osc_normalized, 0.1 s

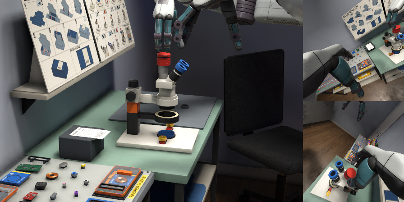R 754 72 344, 0 0 -100, 1 100 0, 53, tips 21 20 153, 34 94 155, 8 92 154. L 567 445 426, 0 0 -100, -100 0 0, 119, tips 22 14 152, 30 -130 154, 6 -130 154. Base. Camera 436 1715 662, 21 -93 -30, -98 -22 1

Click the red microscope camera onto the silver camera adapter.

[-0.074, -0.089, 0.062, -0.001, -0.002, -0.021, -0.16, 0.000, -0.019, 0.001, 0.001, 0.018, 0.001, 0.003, 0.019, 0.000, 0.000, 0.000, 0.000, 0.000, 0.000, 0.000, -1.00, 0.000, 0.000, 0.000, 0.000, 0.000, 0.000, 0.000, 0.000, 0.000, 0.000, 0.000, 0.000]
